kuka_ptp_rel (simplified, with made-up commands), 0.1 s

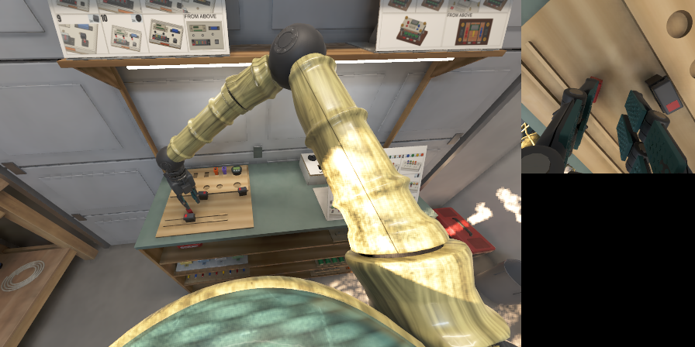R joints 118 -4 50 98 -59 -50 46, 636 206 917, 0 -1 -100, 56 -83 0, 34. Torso joints 669. Base. Head -10 44. Camera 131 -14 1521, 71 -12 -69, -17 -98 0

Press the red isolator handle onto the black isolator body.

PTP_REL {A1 -0.25, A2 -0.63, A3 -0.44, A4 -0.15, A5 0.11, A6 0.93, A7 0.48}
